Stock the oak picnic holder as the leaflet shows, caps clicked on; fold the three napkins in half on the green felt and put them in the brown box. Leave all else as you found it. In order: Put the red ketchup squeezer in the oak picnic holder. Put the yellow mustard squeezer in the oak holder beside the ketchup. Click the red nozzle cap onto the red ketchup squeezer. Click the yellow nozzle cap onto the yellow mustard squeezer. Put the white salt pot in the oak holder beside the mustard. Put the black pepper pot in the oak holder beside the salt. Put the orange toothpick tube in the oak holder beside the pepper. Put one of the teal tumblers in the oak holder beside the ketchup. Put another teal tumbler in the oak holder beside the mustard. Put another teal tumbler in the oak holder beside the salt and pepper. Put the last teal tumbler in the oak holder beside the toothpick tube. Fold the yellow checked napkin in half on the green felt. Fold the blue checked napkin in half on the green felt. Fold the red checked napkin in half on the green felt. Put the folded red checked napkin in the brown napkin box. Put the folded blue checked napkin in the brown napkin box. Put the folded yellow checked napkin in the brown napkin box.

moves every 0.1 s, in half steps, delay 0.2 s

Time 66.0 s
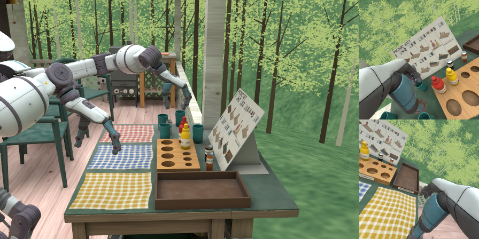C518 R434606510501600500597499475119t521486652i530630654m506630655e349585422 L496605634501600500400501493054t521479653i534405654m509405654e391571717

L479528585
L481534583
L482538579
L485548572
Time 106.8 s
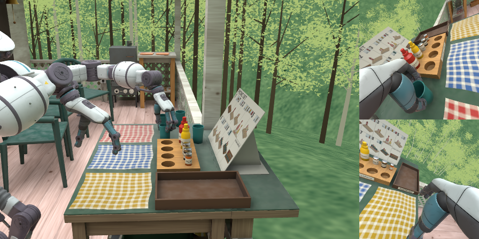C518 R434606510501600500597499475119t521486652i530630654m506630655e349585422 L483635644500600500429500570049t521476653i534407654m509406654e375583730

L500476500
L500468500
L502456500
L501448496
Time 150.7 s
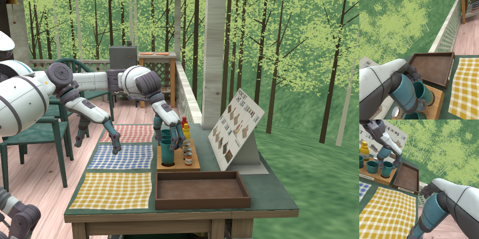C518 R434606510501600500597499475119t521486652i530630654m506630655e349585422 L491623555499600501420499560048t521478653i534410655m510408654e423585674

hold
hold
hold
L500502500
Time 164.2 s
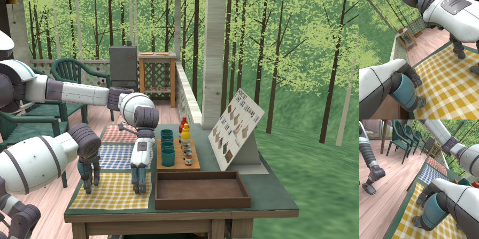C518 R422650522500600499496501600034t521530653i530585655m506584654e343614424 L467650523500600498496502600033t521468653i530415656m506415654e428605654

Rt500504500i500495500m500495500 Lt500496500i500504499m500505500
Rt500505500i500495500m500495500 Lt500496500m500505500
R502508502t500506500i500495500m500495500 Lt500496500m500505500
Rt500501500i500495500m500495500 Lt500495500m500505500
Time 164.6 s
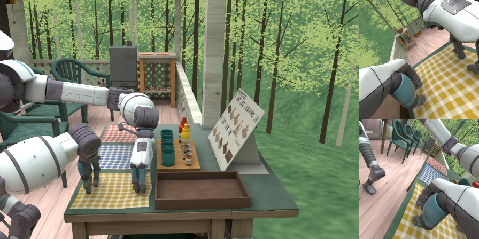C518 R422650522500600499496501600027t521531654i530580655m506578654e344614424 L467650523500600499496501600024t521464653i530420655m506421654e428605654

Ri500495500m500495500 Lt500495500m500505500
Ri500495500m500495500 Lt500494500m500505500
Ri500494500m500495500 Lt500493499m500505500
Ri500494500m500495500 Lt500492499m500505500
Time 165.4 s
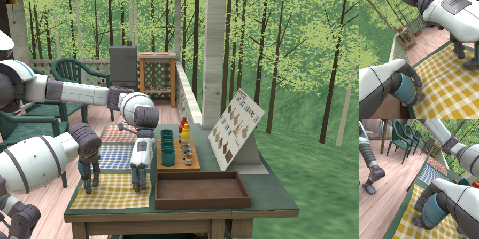C518 R422650522500600500496500600015t521531654i530568656m506565655e344614424 L467650523500600500496500600010t522457654i530420654m506434655e428604654

Rt501510499i500495498m500499499 Lt500493499m500505499
Rt501513498i500495498m500498499 Lt500493499
Rt501513497i500495498m500496499
Lt500494499
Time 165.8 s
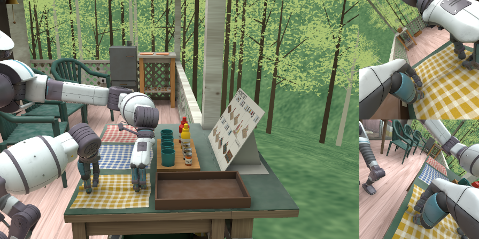C518 R422650522500600499496501600004t521537653i530560654m506563654e344614424 L467650523500600500496500600003t521453654i530420654m506439654e428604654

Rt501507498i499497499 Lt500494499
R500508500m500498499 L500508500t500493499
Lt500496499i500501500
Rt501507499i500496499 L502510500t501493497i500504499m500502499
Lt501491497i500506499m500503499
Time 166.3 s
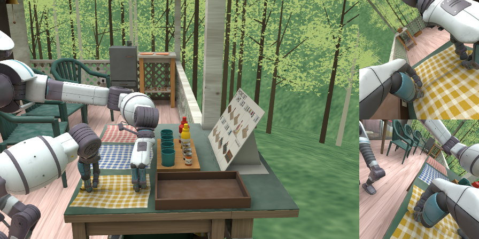C518 R422650522500600499496501600000t521541652i529559654m506560654e343614424 L467650523500600500496500600000t521449654i530420654m506439654e428604654

hold
Rt501508498m500497499
Lt500493498
hold
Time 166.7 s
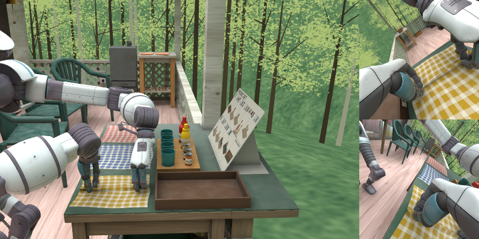C518 R422650522500600499496501600000t521541653i530559654m505560654e344614424 L467650523500600499496501600000t522446653i530426654m506440654e428605654

hold
Rt501509498 L500510500
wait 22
R502504500t502514496i500492497m501496498 L502508500t501488496i500504499m500505498
R502502500t503522493i499487494m501493497 L502506500t502481492i500509497m501507496
R500496500t503524492i499486494 L502500502t502481491i500510496m501507496
R500490500 L500492502t501484493m501506497
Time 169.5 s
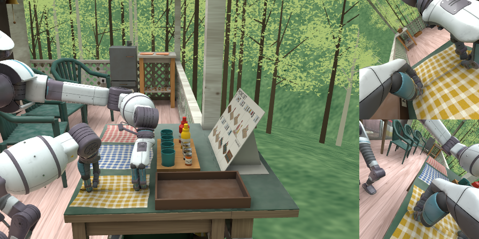C518 R422650522500600499496501600000t522541653i530558654m506559654e344614424 L467650523500600499496501600000t523440651i530427653m506441654e428605654

R500484502 L500484502
R500480500 L500478500
R500478500t502522492 L500476500
R500478500 L500476500
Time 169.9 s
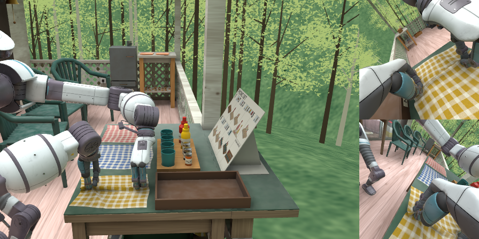C518 R422647522500600500496500600000t522543653i534557653m506556652e344613424 L467647523500600499496501600000t523439651i530426653m506442653e428604654

R500478500 L500478500t501486493m500502497
R500478500 L500480500m500501498
R500482500 L500484500m500501498
R500486500 L500488500t501489495i499509498m500501499
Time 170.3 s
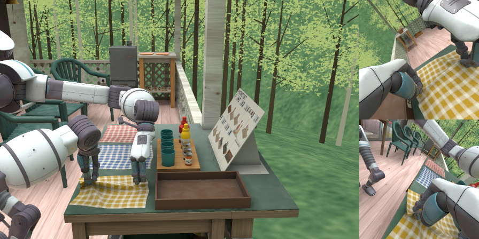C518 R422642522500600500496500600000t522544653i534557653m506556652e345612424 L467642523500600499496501600000t523439650i530426653m506441652e428602654

R500492500 L500492500t500497498i500503499m500499500
R502494500 L500494500t499504500i500498500m500497501
Lt498507502i500496501m500496502
Lt498506502i500497501
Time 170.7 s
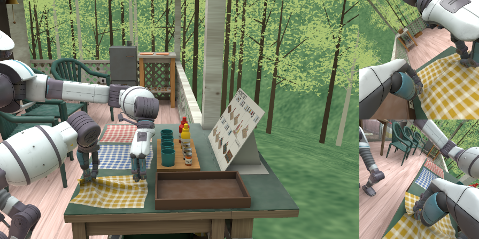C518 R422640522500600500496500600000t522544653i534557653m506556652e345611424 L467640523500600499496501600000t523440650i530425653m506440652e428601654

hold
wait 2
Lt498506501i500499500m499496501
Lt498519503i500491501m499483503
Lt499529502i500483500m499468503
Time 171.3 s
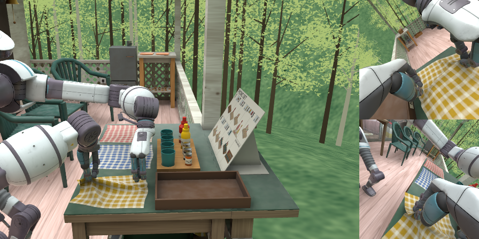C518 R422640522500600500496500600000t522544653i534557653m506556652e345611424 L467640523500600499496501600000t522445652i530422654m506436654e428601654

Lt500528501i500483500m501477500
Lt500521499m501487498
Lm501492498
Lm500494499
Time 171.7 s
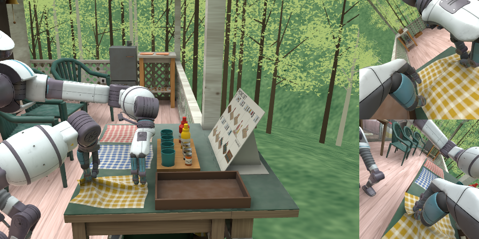C518 R422640522500600500496500600000t522544653i534557653m506556652e345611424 L467640523500600499496501600050t521477654i530404655m506409656e428601654

Lt500501500
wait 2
L498502498
hold
L498504498
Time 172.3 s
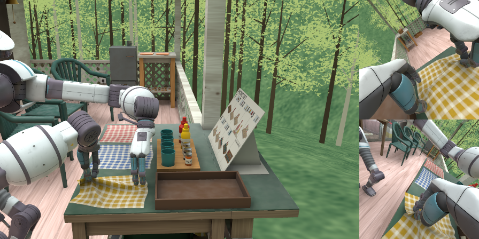C518 R422640522500600500496500600000t522544653i534557653m506556652e345611424 L467640523500600499496501600058t521481653i530403655m506403655e428601654

L496506499
L494508499
L496508499
L496506499
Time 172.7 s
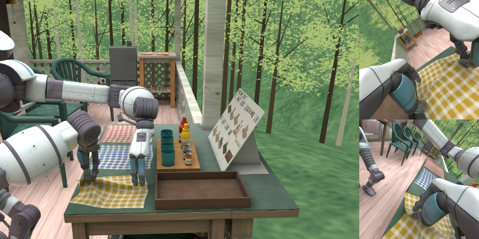C518 R422640522500600500496500600000t522544653i534557653m506556652e345611424 L466641523500600499496501600058t521481653i530403655m506403655e428601654

L495506497e500496502
L496508499
L496508499
L496508499
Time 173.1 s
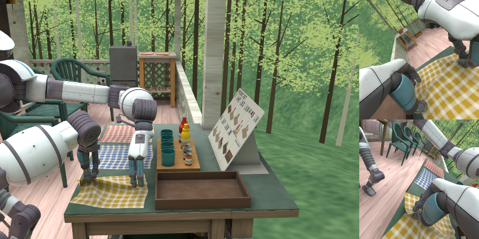C518 R422640522500600500496500600000t522544653i534557653m506556652e345611424 L465643522500600499496501600058t521481653i530403655m506403655e428601654

L498508498
L498508498
L498508500
L500506500
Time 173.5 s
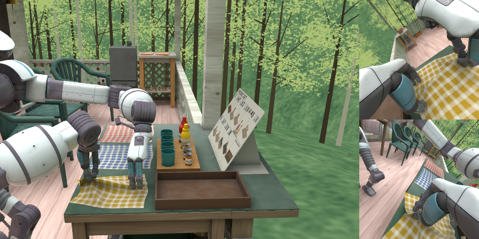C518 R422640522500600500496500600000t522544653i534557653m506556652e345611424 L464644522500600499496501600058t521481653i530403655m506403655e428602654

L500506500
hold
L500504500
hold
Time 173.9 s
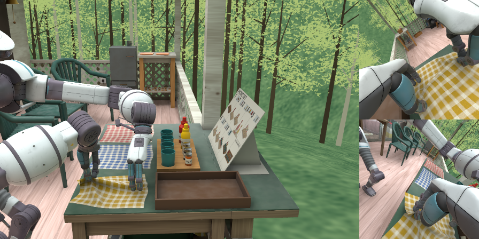C518 R422640522500600500496500600000t522544653i534557653m506556652e345611424 L464646522500600499496501600058t521481653i530403655m506403655e428603654

hold
hold
L500506500
L500512500
L500514500
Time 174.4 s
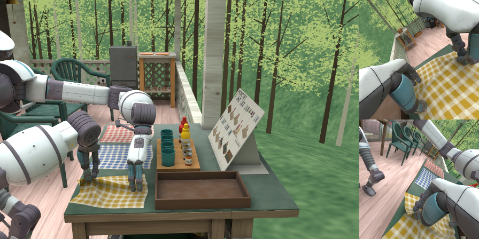C518 R422640522500600500496500600000t522544653i534557653m506556652e345611424 L464646522500600499496501600058t521481653i530403655m506403655e428603654

L500510500
L500506500
hold
hold
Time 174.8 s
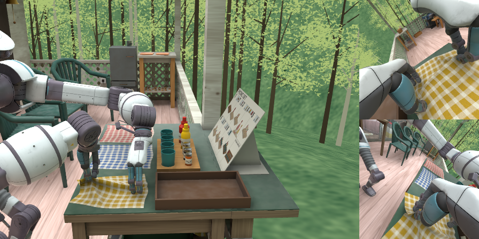C518 R422640522500600500496500600000t522544653i534557653m506556652e345611424 L464649522500600499496501600058t521481653i530403655m506403655e428605654

hold
L500502500
L500504500
L500506500
L500506500
L500506500
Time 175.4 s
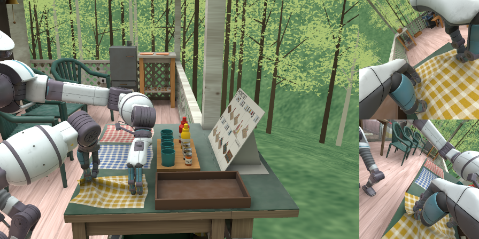C518 R422640522500600500496500600000t522544653i534557653m506556652e345611424 L464649522500600499496501600058t521481653i530403655m506403655e428605654

L500506500
hold
Lt501500500
hold
Li499500500
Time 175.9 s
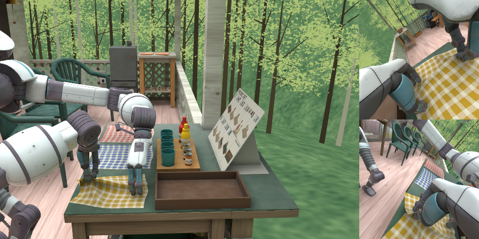C518 R422640522500600500496500600000t522544653i534557653m506556652e345611424 L464650522500600499496501600058t521481653i529403655m506403654e428605654

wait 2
Lt500496500i500504500m500503500
Lt500495500i500505500m500505500
hold
L500508502t500495500i500505500m500505500
Li500505500m500505500
L500506500t500495500i500505500m500505500
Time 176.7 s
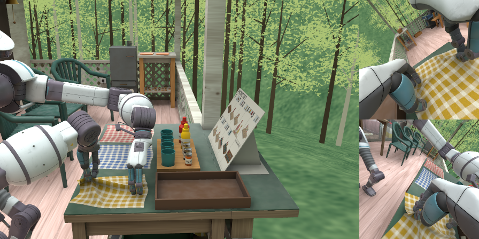C518 R422640522500600500496500600000t522544653i534557653m506556652e345611424 L464650522500600499496501600051t521478653i529407655m506408654e428605654

Lt500495500i500506500m500505500
Lt500495500i500506500m500505500
L500508502t500495500i500506500m500505500
Lt500494500i500506500m500505500
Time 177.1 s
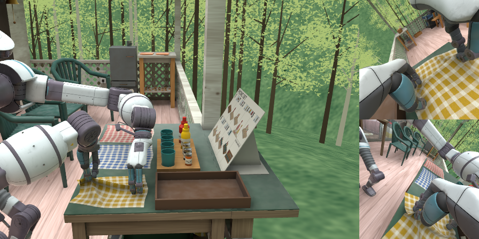C518 R422640522500600500496500600000t522544653i534557653m506556652e345611424 L464650522500600499496501600041t521474654i529412655m506415654e428605654

L500506502t500494500i501507500m500505500
Lt500493499i501507499m500505500
Lt500493499i500508499m500505500
Li500507500m500505500
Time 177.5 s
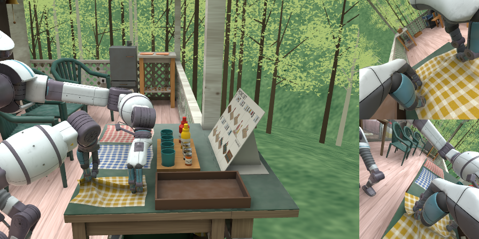C518 R422640522500600500496500600000t522544653i534557653m506556652e345611424 L464650522500600499496501600029t521469654i530418655m506421654e428605654

Lt500495500m500505500
Lt500496500i500505500m500505500
L500508500t500496500i500507499m500505500
Lt500495500i500507499m500505500
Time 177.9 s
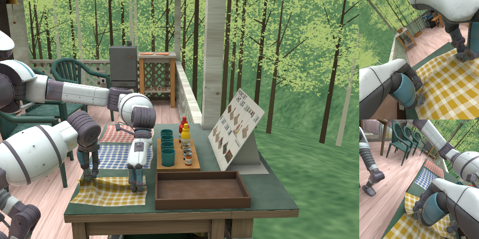C518 R422640522500600500496500600000t522544653i534557653m506556652e345611424 L464650522500600499496501600017t521463653i530425655m506427655e428605654

Lt500495500i500507500m500505500
L500506502t500495500i500505500m500505500
Lt500495500i500506500m500505500
Lt500495500i500507499m500506500
